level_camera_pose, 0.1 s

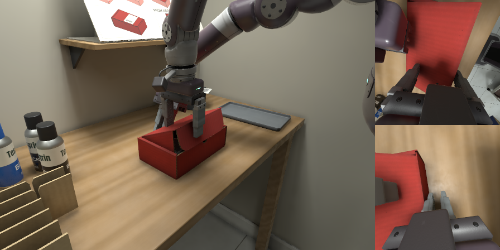R -74 304 629, -31 90 -32, -77 -4 63, 18. L -8 245 534, 3 100 3, 77 0 -63, 86. Base. Camera 347, 1 41 91, 100 -2 0
R481576407469590468423496563018 L498561383503600503577500437086 B500500500

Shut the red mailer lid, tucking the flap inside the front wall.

R482576407469590468423496563019 L498565383501600506577503437094
